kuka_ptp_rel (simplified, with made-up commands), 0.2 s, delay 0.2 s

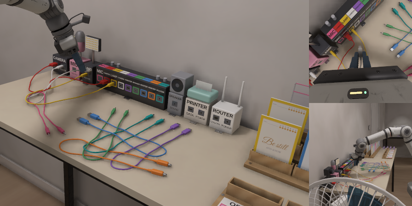R joints -5 23 86 -26 62 75, 661 -40 113, 22 -38 -90, -86 -51 0, 12. Torso joints 271. Camera -368 -555 508, 89 21 -41, 27 -96 8

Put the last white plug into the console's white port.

PTP_REL {A1 5.31, A2 -1.76, A3 2.86, A4 7.41, A5 -6.66, A6 -21.44}
GRIP(0.4)
